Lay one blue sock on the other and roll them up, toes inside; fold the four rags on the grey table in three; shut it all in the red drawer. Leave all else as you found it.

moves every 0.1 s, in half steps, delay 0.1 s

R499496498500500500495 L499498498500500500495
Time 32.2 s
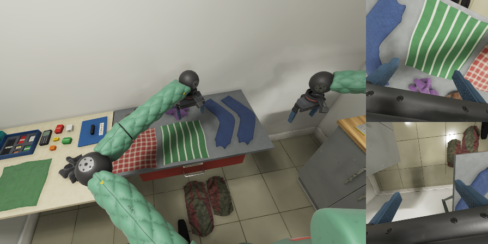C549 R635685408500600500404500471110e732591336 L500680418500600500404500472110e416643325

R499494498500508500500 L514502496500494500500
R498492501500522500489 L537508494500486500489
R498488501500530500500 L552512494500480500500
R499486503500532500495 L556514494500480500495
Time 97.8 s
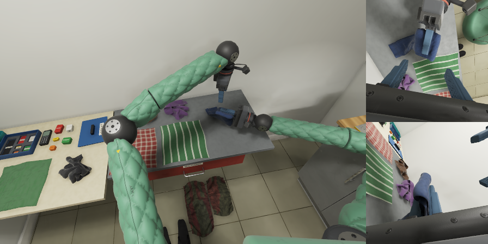C549 R538680423407490534514402510008e703680351 L539653422500600499466499406075e438625349

R492498496578506469500
R492498496577506471500
R492496496570506472500
R492496498563506472500
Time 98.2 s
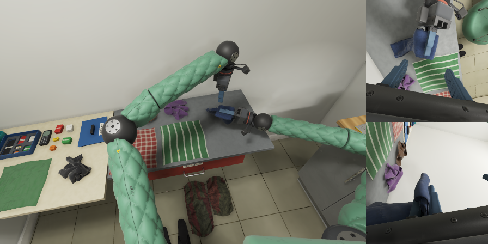C549 R537680423406491533492412453008e703682351 L539653422500600499466499406075e438625349

R492496498552504477500
R491498497543504481500
R489498495533504485500
R491498494522502490500
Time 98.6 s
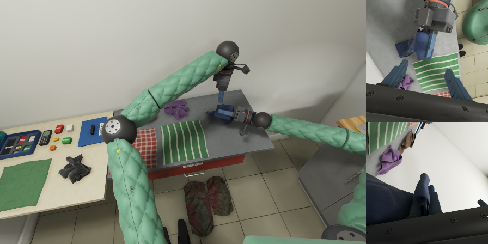C549 R536680423406495533477438425008e702684352 L539653422500600499466499406075e438625349

R494496494516502494500
hold
hold
hold
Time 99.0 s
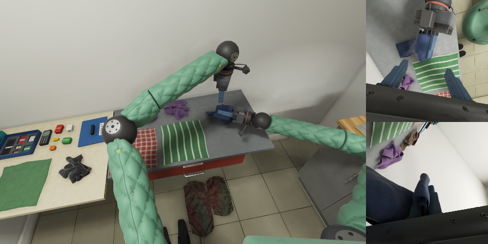C549 R535680423406495534474446420008e701686352 L539653422500600499466499406075e438625349

hold
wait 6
R497498495523500492500
R497498495547502483500
R498496497553504482500
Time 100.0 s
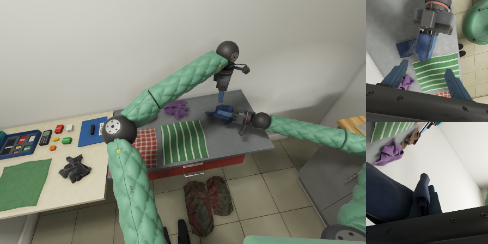C549 R535680423406495533472457414008e701686352 L539653422500600499466499406075e438625349

R498498497554504481500
R498496497554502481500
R498496497552502480500
R498496497552504480500
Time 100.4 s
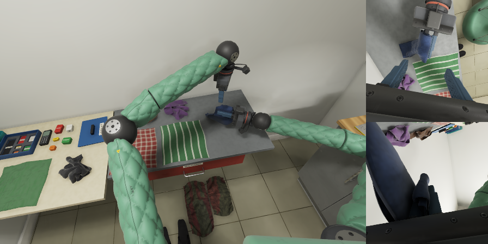C549 R535680423406495533467499406008e701686352 L539653422500600499466499406075e438625349

R498498497554504481500
R498498497553502482500
R499496498553502482500
R499496498553502482500
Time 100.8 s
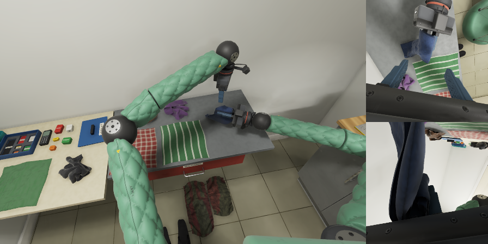C549 R535680423406495533468540414008e701686352 L539653422500600499466499406075e438625349

R498498497554504481500
R498498497554504481500
R498498497553502482500
R501496497553502482500
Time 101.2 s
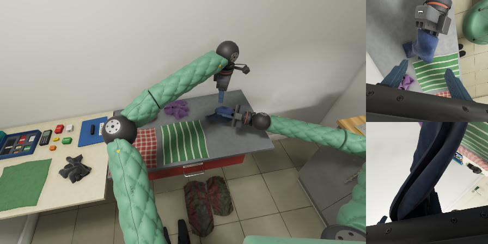C549 R535680423406495534475575439008e701686352 L539653422500600499466499406075e438625349

R501496497554502481500
R499496498553504482500
R498496497553504482500
R498496497553502482500
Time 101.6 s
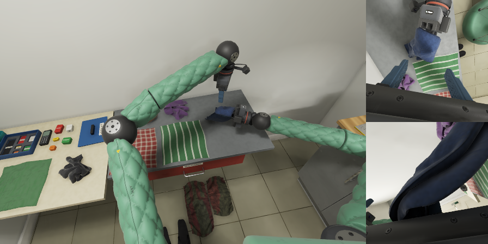C549 R535681423406495534486596475008e701686352 L539653422500600499466499406075e438625349

R499496498553502482500
R499498498554502481500
R499496498553504482500
R498496497553504482500
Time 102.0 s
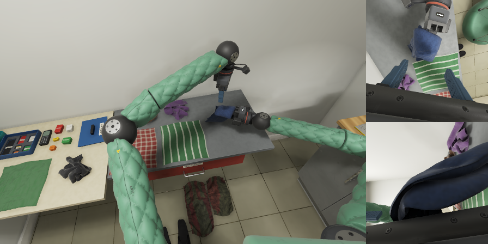C549 R535680423406495533501599516008e701686352 L539653422500600499466499406075e438625349

R498496497548502482500
R499496498529502490500
R499496498509500496500
R498496497502500499500
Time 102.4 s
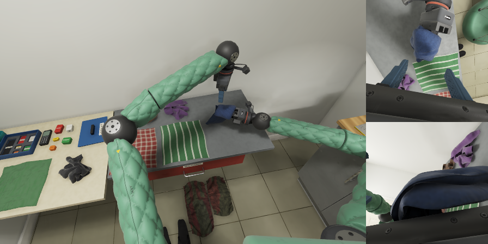C549 R535681423406495534510590543008e701686352 L539653422500600499466499406075e438625349

hold
hold
hold
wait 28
R498496497523500492500
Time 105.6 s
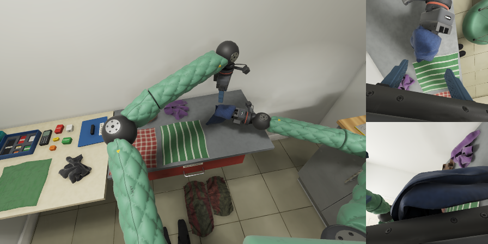C549 R535680423406495534511590543008e701686352 L539653422500600499466499406075e438625349

R498496497547502483500
R499496498554504481500
R499496498554502481500
R498496497554502481500
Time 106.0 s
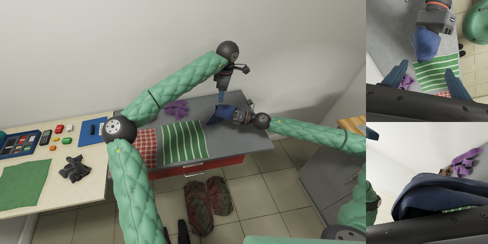C549 R535680423406495534521570568008e701686352 L539653422500600499466499406075e438625349

R498496497553504482500
R499496498553504482500
R498496497554502481500
R498496497554502481500
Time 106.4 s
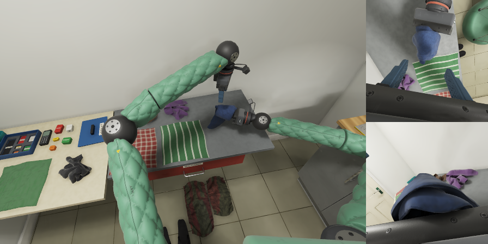C549 R535680423406495534530533589008e701686352 L539653422500600499466499406075e438625349

R496496498553502482500
R496496498554502481500
R495496496554502481500
R497494495553504482500
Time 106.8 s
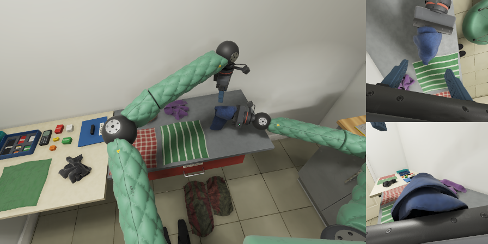C549 R535681423406495533533490594008e701687352 L539653422500600499466499406075e438625349

R497494495553504482500
R495494496554502481500
R494496494552502480500
R494494494553502482500e488538501
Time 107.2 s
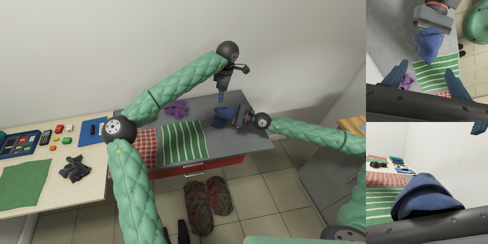C549 R535681423406495533531449581008e701688352 L539653422500600499466499406075e438625349

R493492493553502482500e484558498
R494498494554502481500
R495494496553504482500
R494494494553504482500
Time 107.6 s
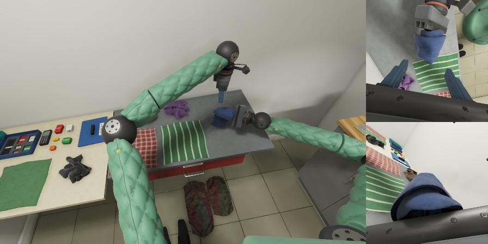C549 R535681423406495533522418553008e700694351 L539653422500600499466499406075e438625349

R494492494554504481500
R493496493554502481500e486542500
R496496493548502482500
R497496495529502490500
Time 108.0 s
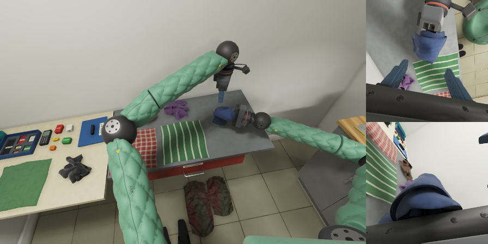C549 R535680423406495533510402515008e699698351 L539653422500600499466499406075e438625349

R497494495511502498500
R494496494
hold
hold
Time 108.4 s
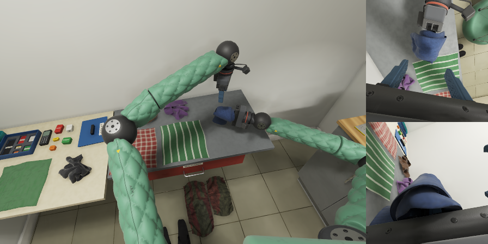C549 R535680423406495533508401507008e699699350 L539653422500600499466499406075e438625349

hold
R496494493502500499500
hold
hold
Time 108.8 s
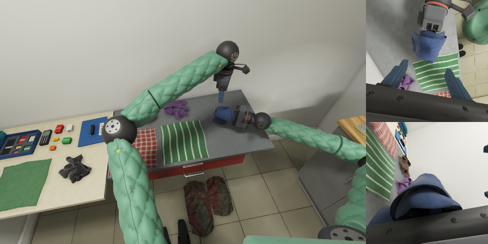C549 R535680423406495533508400506008e699699350 L539653422500600499466499406075e438625349

R494496494
hold
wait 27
R496494493516500494500
R496492493531502489500
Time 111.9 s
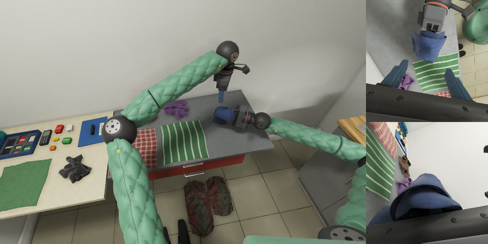C549 R535680423406495533508400506008e699699350 L539653422500600499466499406075e438625349

R495494496534502487500
R495492496534502487500
R495492496537502487500
R497492495537502487500
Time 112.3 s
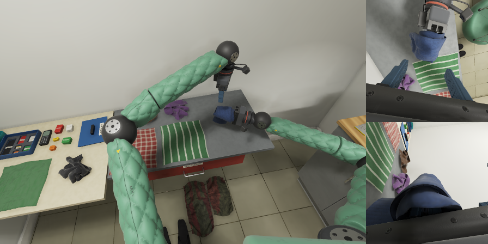C549 R535680423406495533499402482008e698701350 L539653422500600499466499406075e438625349

R496492493536502488500
R494492494536502488500
R495494496534502487500e493508504
R497494495534502487500
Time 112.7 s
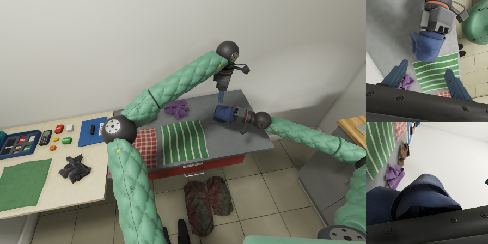C549 R535679423406495533490411456008e697703350 L539653422500600499466499406075e438625349

R497492495537502487500
R497494495536502488500
R497492495536502488500
R495492496536502488500e492506506
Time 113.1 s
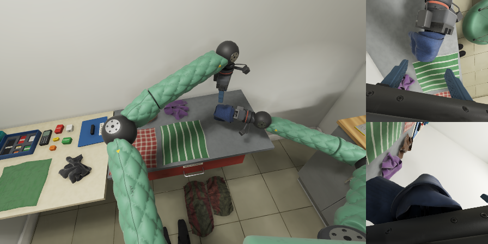C549 R535679423406495533481427434008e697703350 L539653422500600499466499406075e438625349

R495492496534504487500e494502506
R497490495534504487500
R496494493534502487500
R497492495533502488500
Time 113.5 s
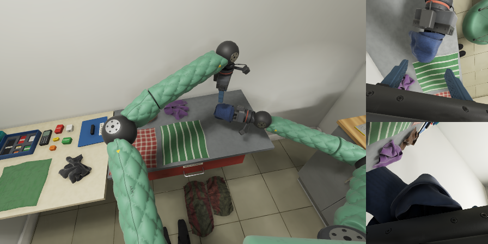C549 R535678423406495533473449418008e697703350 L539653422500600499466499406075e438625349

R493492493523500492500e501478509
R490494492514500496500e504452514
R493494493511502495500e507438514
R493496493509502496500e504434517
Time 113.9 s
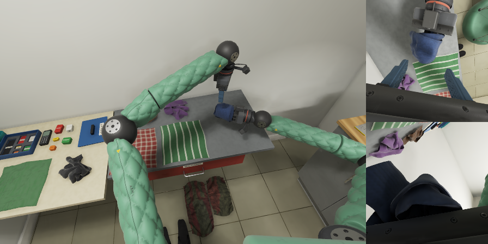C549 R535677423406495533470467410008e699696351 L539653422500600499466499406075e438625349

R494496492508500497500e503428515
R497496492508500497500e505434511
R497496492509500496500
R494496492511500495500
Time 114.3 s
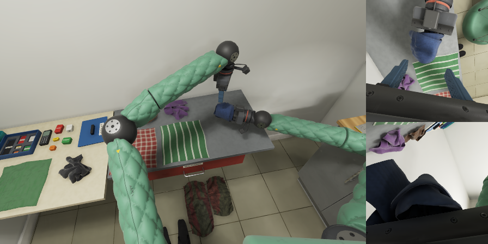C549 R535677423406495533469473409008e701682353 L539653422500600499466499406075e438625349

R494494494519502492500e493502507
R495494496528502488500e492514503
R495496496533502488500
R495494496536502488500
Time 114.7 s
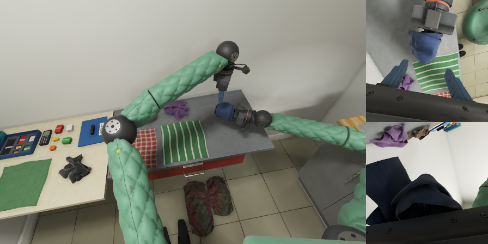C549 R535677423406495533467489406008e701682353 L539653422500600499466499406075e438625349

R496494493523502492500
R496496493
hold
hold
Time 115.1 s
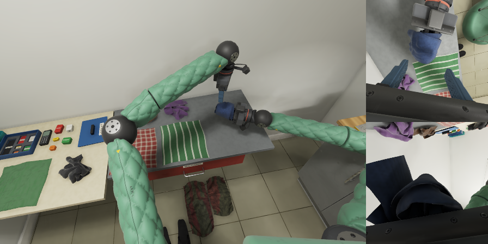C549 R535677424406496533466506406008e701682353 L539653422500600499466499406075e438625349

hold
hold
R494498492
R493498490
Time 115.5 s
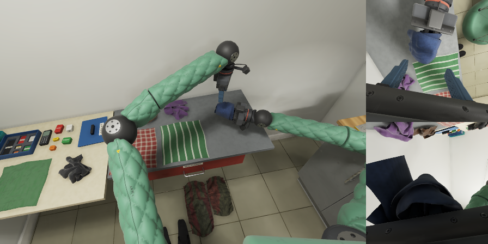C549 R535677424406495533466506406008e701682353 L539653422500600499466499406075e438625349

hold
hold
hold
R492496491
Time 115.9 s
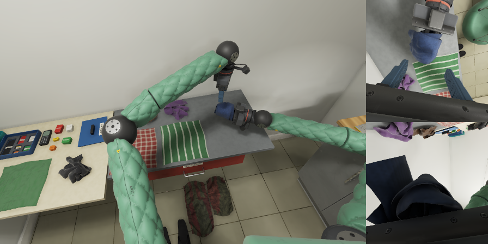C549 R535677423406495533466506406008e701683353 L539653422500600499466499406075e438625349

hold
L499504498500500500505
L496520501
L491532501502500499511
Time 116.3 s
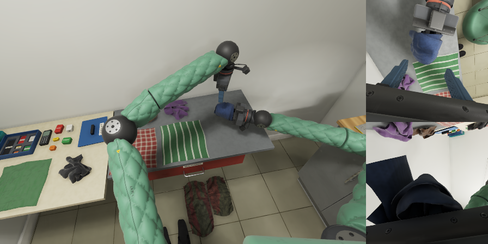C549 R535677423406495533466506406008e701685353 L539654422500600499466499406075e438625349

L489536502
L492538503501500502505
L494538502501500502500
L494538502
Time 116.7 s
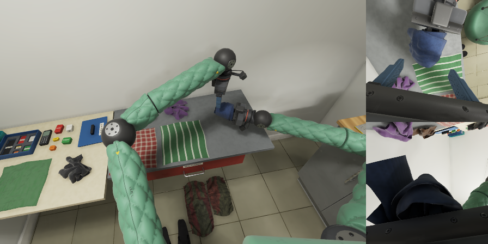C549 R535677423406495533466506406008e701685353 L537662423500600500466500406091e436630350

L496544501
L496550498
L498550497
L499548498502500499497
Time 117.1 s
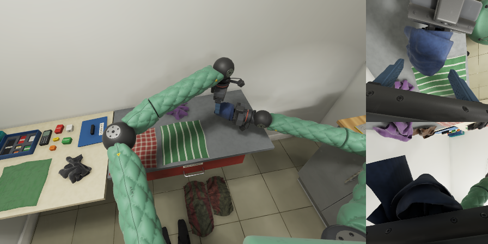C549 R535677423406495533466506406008e701685353 L536673423500600500466500406091e434635350

L499550498
L498540497
L501518497
hold
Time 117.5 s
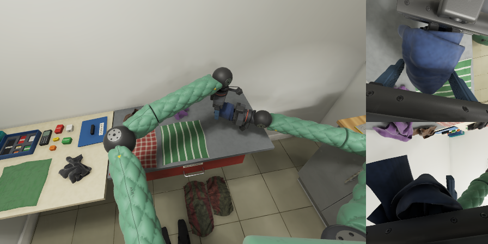C549 R535677423406495533466506406008e701685353 L536684423500600501466501406088e433641351

hold
L498496497
hold
hold
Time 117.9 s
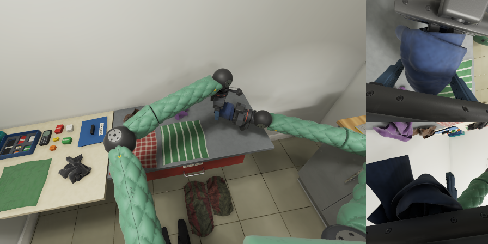C549 R535677423406495533466506406008e701685353 L536684423500600501466501406088e433641351

hold
hold
hold
hold
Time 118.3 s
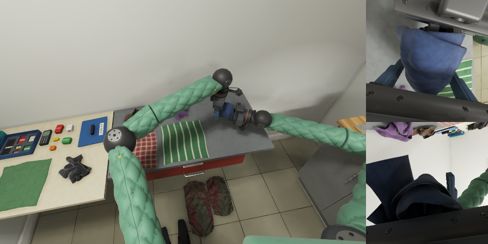C549 R535677423406495533466506406008e701685353 L536684423500600501466501406088e433641351

hold
L499498498500500500497
L499498498500500500496
hold
L498496497500500500497
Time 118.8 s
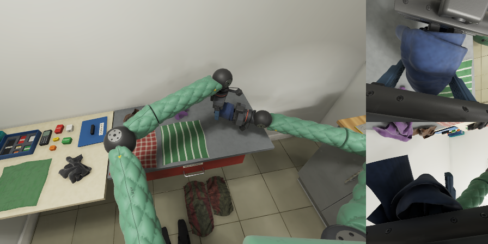C549 R535677423406495533466506406008e701685353 L536684424500600501466501406084e433641351

hold
L498496497500500500497
hold
L499498498500500500497
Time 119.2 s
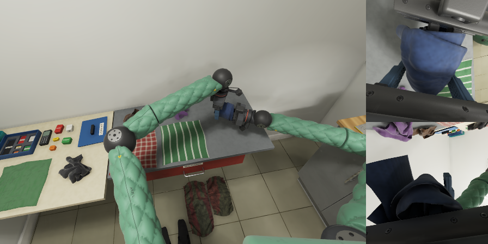C549 R535677423406495533466506406008e701685353 L536684423500600500466500406078e433641351

hold
L501496497500500500497
hold
L498496497500500500497
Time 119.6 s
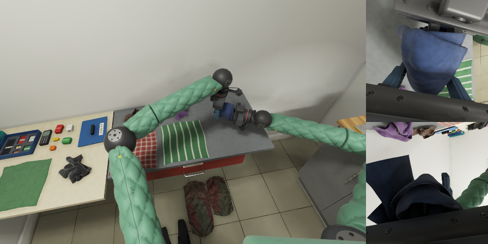C549 R535677423406495533466506406008e701685353 L536684423500600500466500406072e433641351

hold
L499498498500500500497
hold
L499496498502500499497
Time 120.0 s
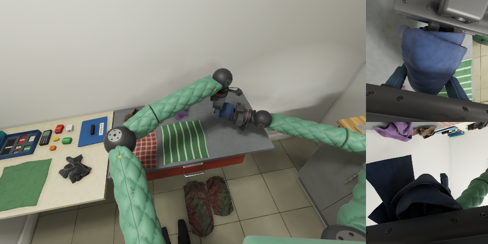C549 R535677423406495533466506406008e701685353 L536684423500600500466500406066e433641351

L498496497
L498496497500500500497
hold
L501498497500500500497
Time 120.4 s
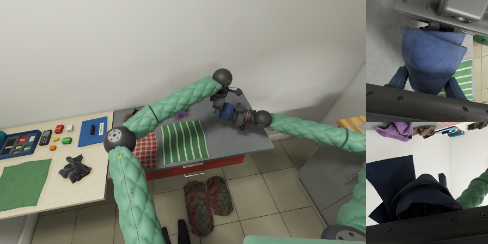C549 R535677423406495533466506406008e701685353 L536684423500600500466500406060e433641351

hold
L498496497500500500497
hold
L499496498500500500497
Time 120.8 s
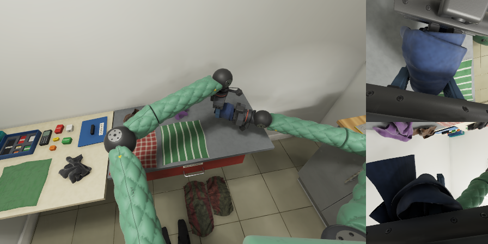C549 R535677423406495533466506406008e701685353 L536684423500600500466500406055e433641351

hold
L499498498500500500497
hold
L499496498
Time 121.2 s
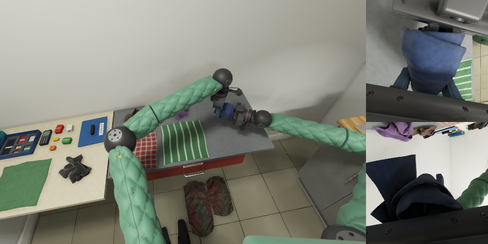C549 R535677423406495533466506406008e701685353 L536684423500600500466500406050e433641351

hold
hold
R494498492
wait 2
R494498492502500499505 L498496497
hold
R496496493 L498496497
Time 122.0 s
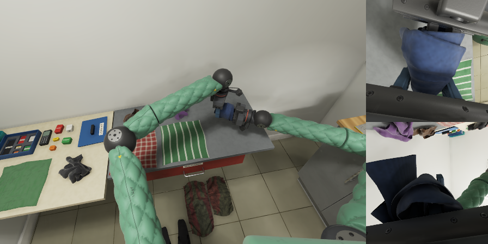C549 R535677423406496533466506406008e701685353 L536684423500600500466500406049e433641351

L498496497
R497496492
R502498492
R506498491
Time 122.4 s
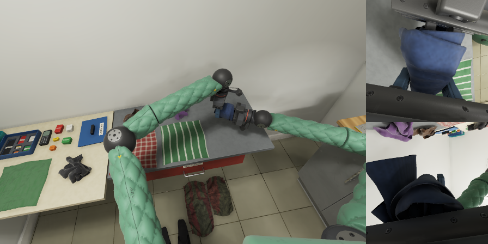C549 R535677423406496533466506406012e701684353 L536684423500600500466500406050e433641351

R508498490e504490495
R508496490
R509498492
R507496493
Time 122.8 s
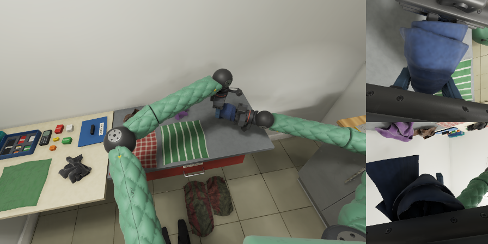C549 R537677422406496533466506406012e703681351 L536684423500600500466500406049e433641351

R506498491 L498498497502500499497
R507498493 L499498496502500499496
R507498493 L499496496500500500509
R507498493 L501496497500500500497
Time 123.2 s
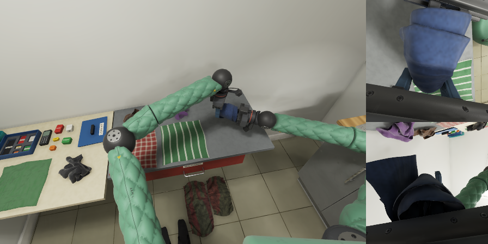C549 R540677421406496533467506406013e705679349 L536684423500600501466501406045e432641351

hold
Re493514504 L499496498500500500497
Re492516506 L498496497500500500497
Re496504505 L498498497
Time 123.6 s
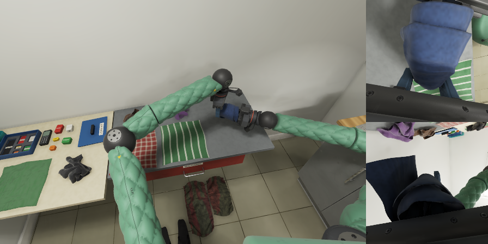C549 R541677421406496533467506406013e706678348 L536684423500600500466500406043e433641351

Re494500506
Re494500506 L499498498500500500497
Re494498506
Re494498506 L499496496500500500497
